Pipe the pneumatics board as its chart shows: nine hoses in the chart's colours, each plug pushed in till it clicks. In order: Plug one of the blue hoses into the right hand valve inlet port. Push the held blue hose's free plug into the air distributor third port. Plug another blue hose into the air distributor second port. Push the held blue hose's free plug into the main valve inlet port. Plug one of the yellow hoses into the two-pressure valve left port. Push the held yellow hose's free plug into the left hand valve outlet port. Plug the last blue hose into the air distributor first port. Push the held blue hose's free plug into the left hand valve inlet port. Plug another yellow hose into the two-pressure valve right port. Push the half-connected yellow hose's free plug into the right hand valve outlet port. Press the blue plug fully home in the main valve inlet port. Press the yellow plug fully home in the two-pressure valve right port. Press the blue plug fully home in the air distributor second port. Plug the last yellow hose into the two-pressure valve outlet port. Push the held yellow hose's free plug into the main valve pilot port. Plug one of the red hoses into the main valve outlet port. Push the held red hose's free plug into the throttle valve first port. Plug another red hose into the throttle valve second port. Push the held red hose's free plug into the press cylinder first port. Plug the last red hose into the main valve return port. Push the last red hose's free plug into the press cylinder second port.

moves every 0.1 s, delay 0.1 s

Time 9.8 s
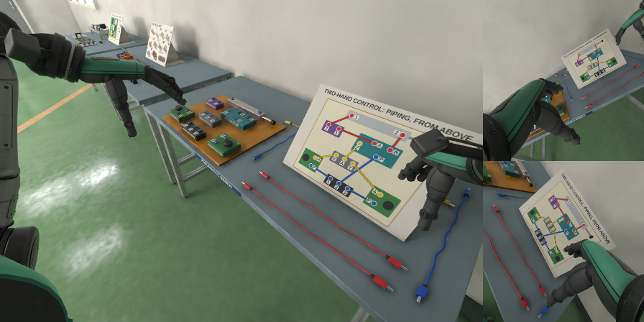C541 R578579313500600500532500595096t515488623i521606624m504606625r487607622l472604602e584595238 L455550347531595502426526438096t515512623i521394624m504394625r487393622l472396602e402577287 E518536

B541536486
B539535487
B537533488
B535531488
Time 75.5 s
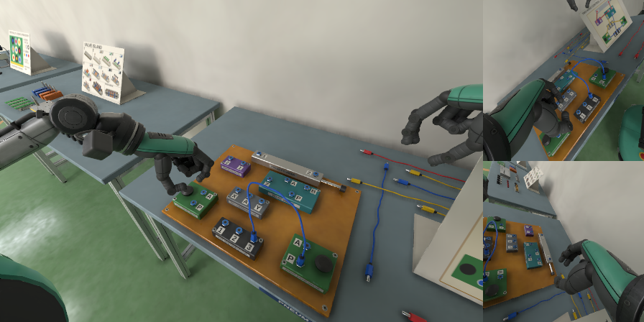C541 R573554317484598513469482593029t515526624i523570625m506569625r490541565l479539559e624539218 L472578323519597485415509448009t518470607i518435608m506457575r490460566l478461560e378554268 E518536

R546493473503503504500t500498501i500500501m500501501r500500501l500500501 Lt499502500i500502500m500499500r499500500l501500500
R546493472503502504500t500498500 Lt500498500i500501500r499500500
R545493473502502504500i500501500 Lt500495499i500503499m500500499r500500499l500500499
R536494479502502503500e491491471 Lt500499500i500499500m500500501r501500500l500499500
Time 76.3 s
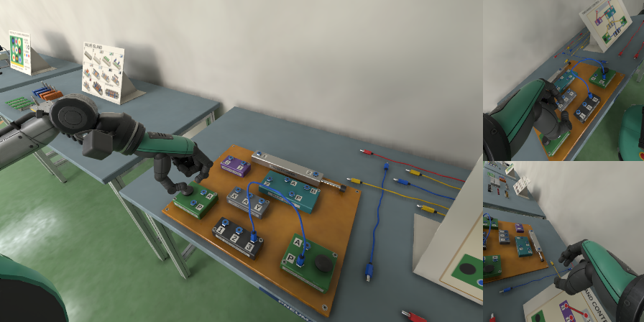C541 R602550299476595520476475594031t515524624i523570625m506570626r490540566l479539560e618528186 L472578323519597485415509448007t517469607i518438608m506457574r490460566l478461559e378554268 E518536

hold
hold
hold
hold
L500500501
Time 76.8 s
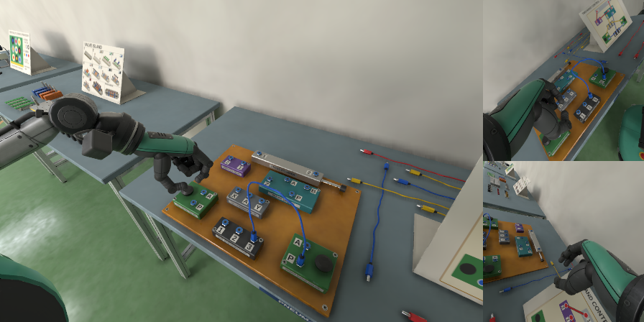C541 R602550299476595520476475594031t515524624i523570625m506570626r490540566l479539560e618528185 L472578323519597485415509448006t517469607i518438608m506457574r490460566l478461560e378554268 E518536

L498501504499498500500
L496502511498494500500
L493504518497491500500e502501504
L490507526496488500500e503506505
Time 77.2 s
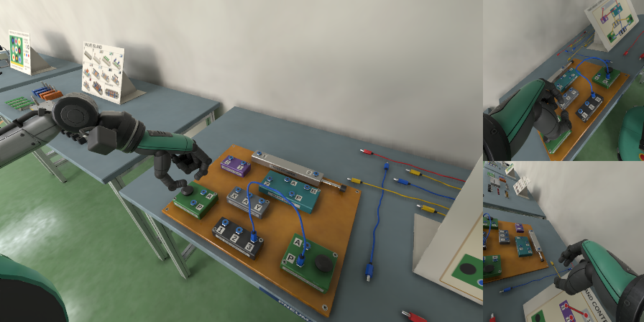C541 R602550299476595520476475594031t515524624i523570625m506570626r490540566l479539560e618528185 L471579327520597484418507443006t517469607i518438608m506457574r490460566l478461560e378553269 E518536

L487509533496484500500e504505507
L484511538495480501500e504506508
L480514542494478501500e505505510
L477516545494476501500e506504512
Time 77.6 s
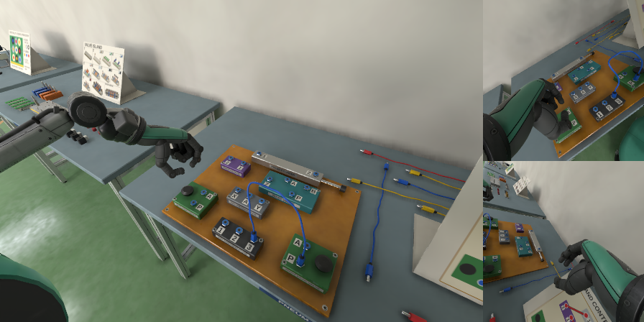C541 R602550299476595520476475594031t515524624i523570625m506570626r490540566l479539560e618528185 L465584341524595482436501423006t517469607i518438608m506457574r490460566l478461560e380555272 E518536

L473518548495474502500e507504513
L470520549495472502500e508504514
L467521548495471503500e508501515
L464521547496471504500e508499516
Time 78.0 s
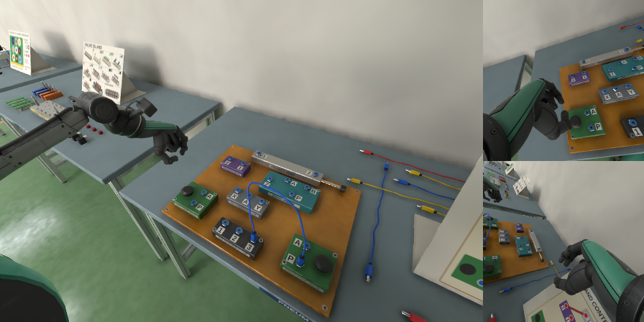C541 R602550299476595520476475594031t515524624i523570625m506570626r490540566l479539560e618528185 L454592362529594483470492405006t517469607i518438608m506457574r490460566l478461560e383557278 E518536

L461519545498471504500e507497515
L458516542499471505500e507496515
R500499500 L457513539500472506500e507494514
L457509535502474506500e507493514
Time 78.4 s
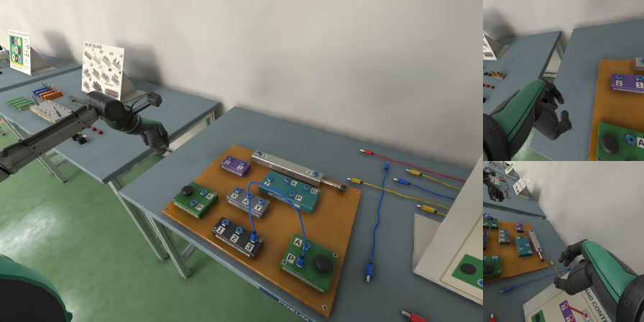C541 R602550299476595520476475594031t515524624i523570625m506570626r490540566l479539560e618528185 L436600382528596491512487402006t517469607i518438608m506457574r490460566l478461560e386556285 E518536

L457506531503476506500e506493512
L459503526504479506500e505493510
L462499522504482506500e505493509
L467497517504484506500e504493508
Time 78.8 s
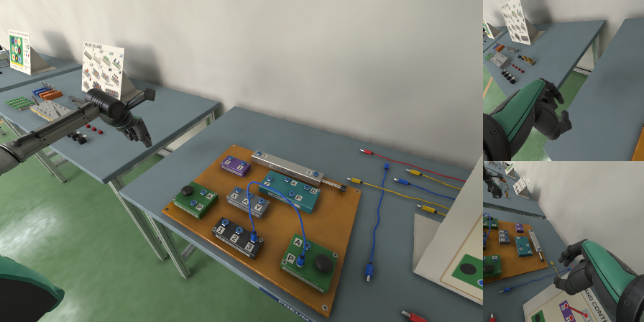C541 R602550299476595520476475594031t515524624i523570625m506570626r490540566l479539560e618528185 L418603395521598503545493411006t517469607i518438608m506457574r490460566l478461560e389553290 E518536

L473496513503487505500e503494505
L480496509503491503500e502496504
L488497505502495502500e501497502
hold
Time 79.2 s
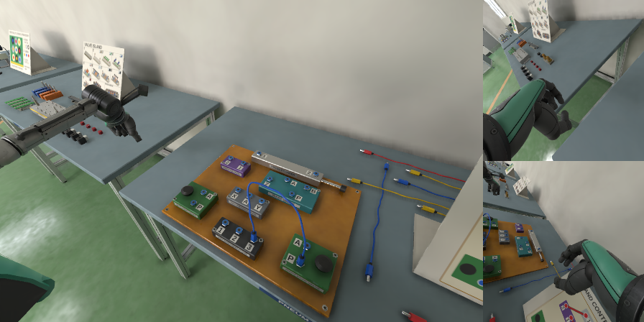C541 R602550299476595520476475594031t515524624i523570625m506570626r490540566l479539560e618528185 L408601401515598510560499420006t517469607i518438608m506457574r490460566l478461560e391551293 E518536

L499500500
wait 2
B500500499
B500501495
B500502488
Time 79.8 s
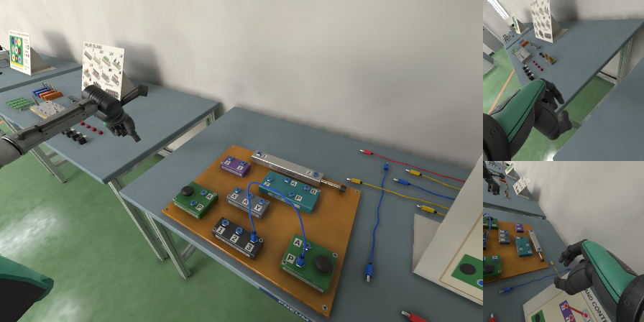C541 R602550299476595520476475594031t515524624i523570625m506570626r490540566l479539560e618528185 L407601401514598510560500420006t517469607i518438608m506457574r490460566l478461560e391551293 E518536

B501503481
B501503474
B501504468
B502505461
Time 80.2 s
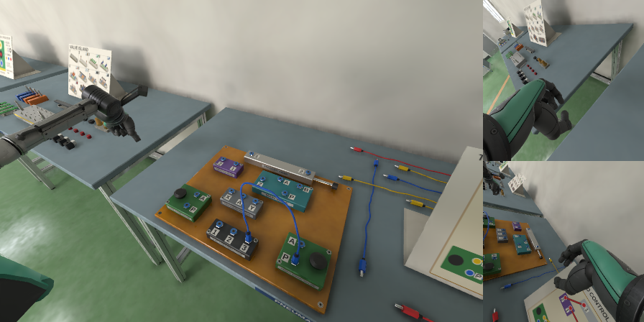C541 R602550299476595520476475594031t515524624i523570625m506570626r490540566l479539560e618528185 L407601401514598510560500420006t517469607i518438608m506457574r490460566l478461560e391551293 E518536

B502506454
B502507448
B503508443
B503508438
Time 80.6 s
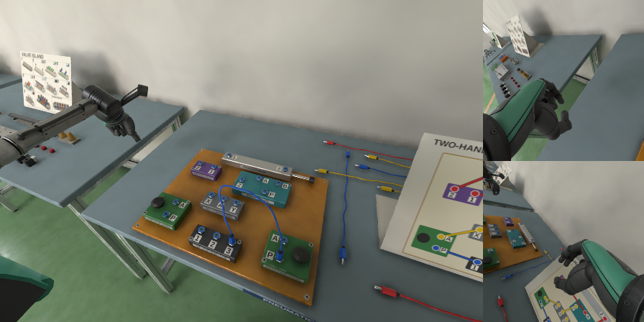C541 R602550299476595520476475594031t515524624i523570625m506570626r490540566l479539560e618528185 L407601401514598510560500420006t517469607i518438608m506457574r490460566l478461560e391551294 E518536

B503509434
B503509430
B503510426
B504510422
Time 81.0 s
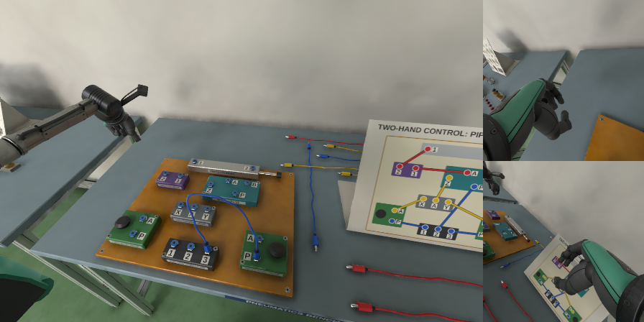C541 R602550299476595520476475594031t515524624i523570625m506570626r490540566l479539560e618528185 L407601401514598510560500420006t517469607i518438608m506457574r490460566l478461560e391551294 E518536

B504511420
B504511418
B504511417
B504510417
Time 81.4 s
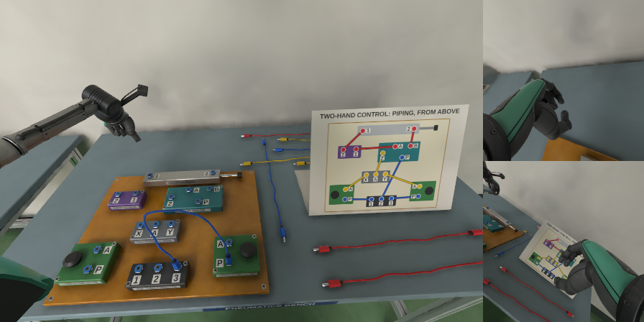C541 R602550299476595520476475594031t515524624i523570625m506570626r490540566l479539560e618528185 L407601401514598510560500420006t517469607i518438608m506457574r490460566l478461560e391551293 E518536

B504511417
B504511417
B504511418
B504510420
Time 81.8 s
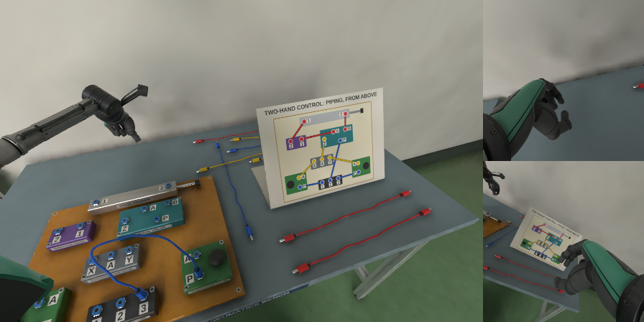C541 R602550299476595520476475594031t515524624i523570625m506570626r490540566l479539560e618528185 L407601401514598510560500420006t517469607i518438608m506457574r490460566l478461560e391551294 E518536

B503510422
B503510425
B503509429
B503509433
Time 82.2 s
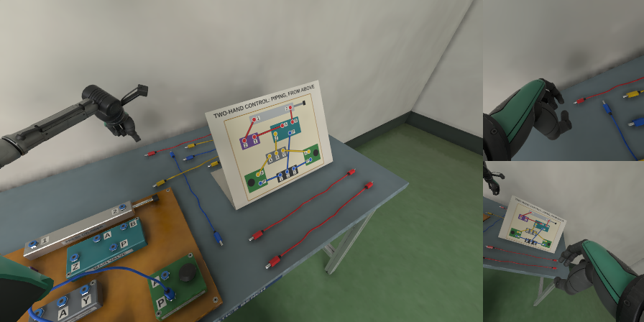C541 R602550299476595520476475594031t515524624i523570625m506570626r490540566l479539560e618528185 L407601401514599510560500420006t517469607i518438608m506457574r490460566l478461560e391551294 E518536

B503508437
B503508442
B502507448
B502506454
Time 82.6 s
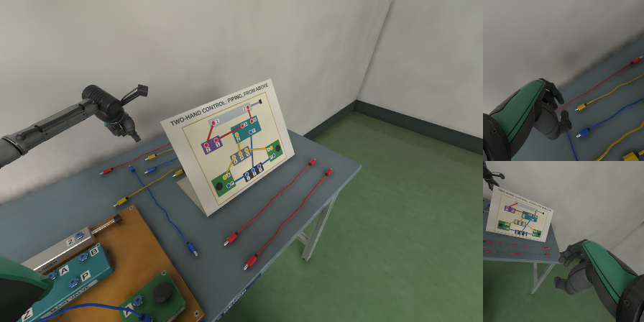C541 R602550299476595520476475594031t515524624i523570625m506570626r490540566l479539560e618528185 L407601401514598510560500420006t517469607i518438608m506457574r490460566l478461560e391551294 E518536

B502505460
B502505466
B501504473
B501502480
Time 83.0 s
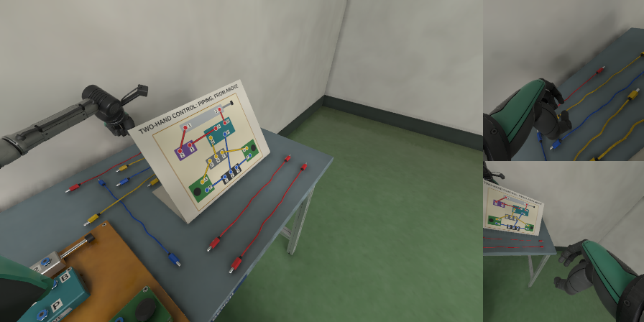C541 R602550299476595520476475594031t515524624i523570625m506570626r490540566l479539560e618528185 L407601401514598510560500420006t517469607i518438608m506457574r490460566l478461560e391551294 E518536

B500501487
hold
hold
hold
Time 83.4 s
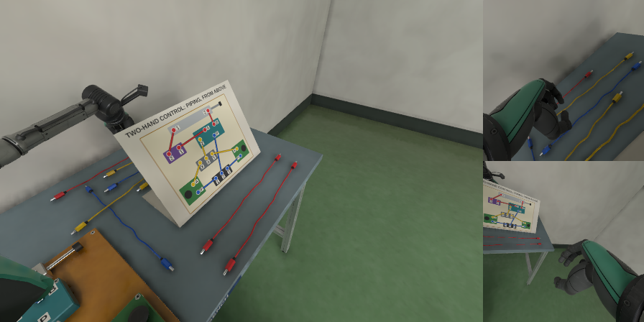C541 R602550299476595520476475594031t515524624i523570625m506570626r490540566l479539560e618528185 L407601401514599510560500420006t517469607i518438608m506457574r490460566l478461560e391551294 E518536

hold
hold
hold
L499511499
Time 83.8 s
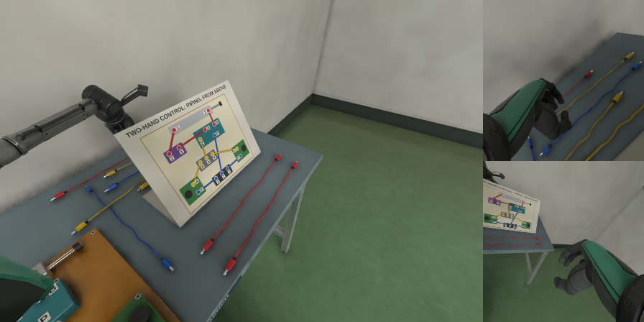C541 R602550299476595520476475594031t515524624i523570625m506570626r490540566l479539560e618528185 L407601401514598510560500420006t517469607i518438608m506457574r490460566l478461560e391551293 E518536

L498522499
L498527499500499500500
L498525499
L499516499
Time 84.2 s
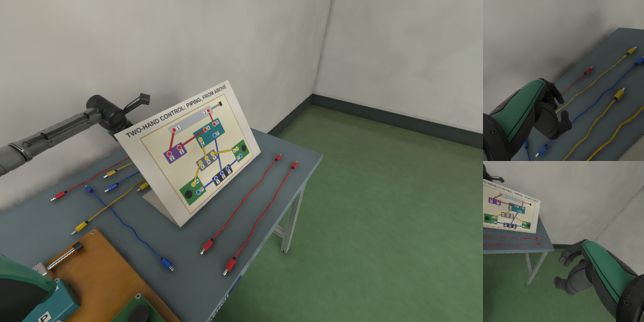C541 R602550299476595520476475594031t515524624i523570625m506570626r490540566l479539560e618528185 L406609401514598510561500420006t517469607i518438608m506457574r490460566l478461560e392553293 E518536

L499505499
hold
hold
hold
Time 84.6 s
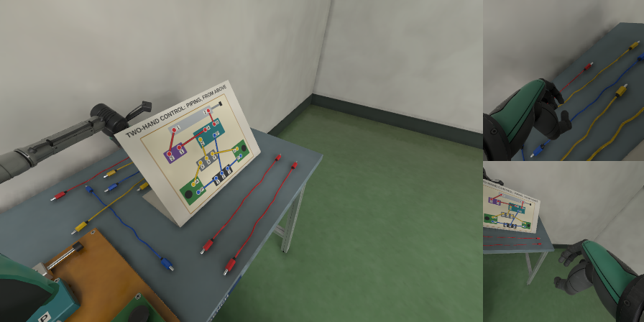C541 R602550299476595520476475594031t515524624i523570625m506570626r490540566l479539560e618528185 L406613401514598510561500421006t517469607i518438608m506457574r490460566l478461560e392554293 E518536

hold
hold
L501499501
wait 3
L499512500
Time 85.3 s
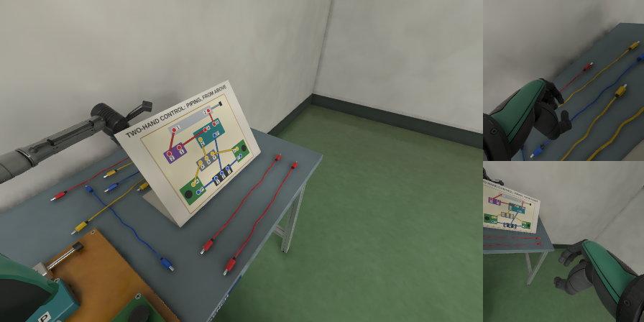C541 R602550299476595520476475594031t515524624i523570625m506570626r490540566l479539560e618528185 L406613401514598510561500421006t517469607i518438608m506457574r490460566l478461560e392554294 E518536

L498525500
L498537499500499499500
L497542500
L498536500
